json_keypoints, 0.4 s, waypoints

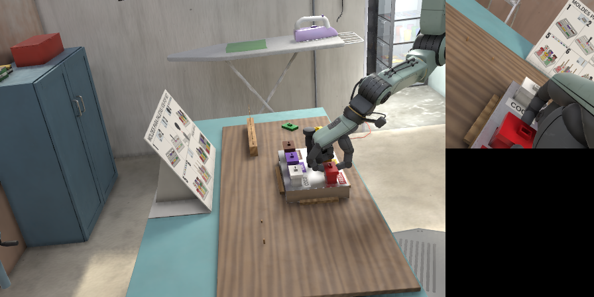R 327 391 81, 1 4 -100, 92 39 3, 17, tips 23 32 128, 23 81 130, 8 54 76, -13 52 67. Base. Camera 102 1487 724, 41 -80 -44, -91 -40 -12
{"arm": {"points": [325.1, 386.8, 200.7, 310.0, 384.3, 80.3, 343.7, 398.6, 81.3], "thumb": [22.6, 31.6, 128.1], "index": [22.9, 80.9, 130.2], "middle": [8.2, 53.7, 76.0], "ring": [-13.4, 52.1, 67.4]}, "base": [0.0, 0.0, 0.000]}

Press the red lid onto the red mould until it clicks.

{"arm": {"points": [325.5, 386.4, 198.6, 308.9, 383.1, 78.2, 345.4, 398.6, 79.3], "thumb": [22.5, 29.2, 128.1], "index": [22.9, 83.1, 130.4], "middle": [8.2, 53.7, 76.4], "ring": [-13.4, 52.2, 67.5]}}
